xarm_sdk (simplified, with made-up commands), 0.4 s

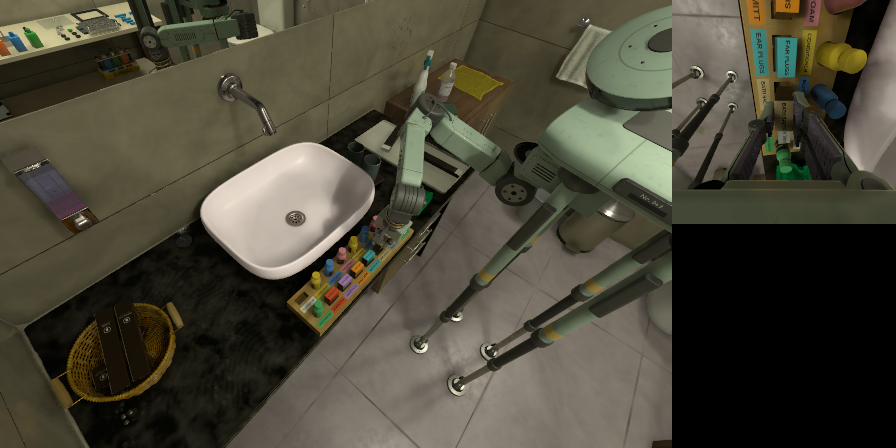R 360 414 91, 17 -8 -98, 96 22 15, 20. Base. Camera 38 905 864, 46 -42 -78, -60 -80 7
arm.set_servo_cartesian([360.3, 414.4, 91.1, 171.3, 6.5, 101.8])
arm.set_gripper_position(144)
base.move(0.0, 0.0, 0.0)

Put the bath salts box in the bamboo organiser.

arm.set_servo_cartesian([358.7, 415.7, 81.1, 171.5, 6.9, 101.8])
arm.set_gripper_position(111)
base.move(0.0, 0.1, 0.0)
